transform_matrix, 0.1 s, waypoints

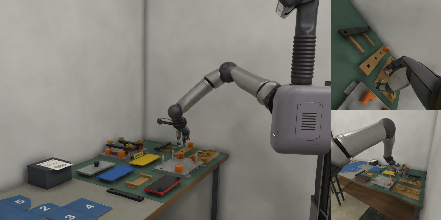R 453 -422 923, -1 0 -100, -38 -92 0, 23, tips 12 15 104, 13 64 106, 5 36 62, -8 34 55. Base. Camera 360 1003 1307, 12 -98 -15, -99 -13 2
matrix: 0.924 -0.381 -0.009 0.453 -0.381 -0.924 -0.001 -0.422 -0.008 0.004 -1.000 0.923; gripper: 0.023; thumb: 0.012 0.015 0.104; index: 0.013 0.064 0.106; middle: 0.005 0.036 0.062; ring: -0.008 0.034 0.055
base: 0.000 0.000 0.000

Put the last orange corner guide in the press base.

matrix: 0.920 -0.391 0.000 0.439 -0.391 -0.920 -0.005 -0.494 0.002 0.005 -1.000 0.928; gripper: 0.024; middle: 0.005 0.037 0.062
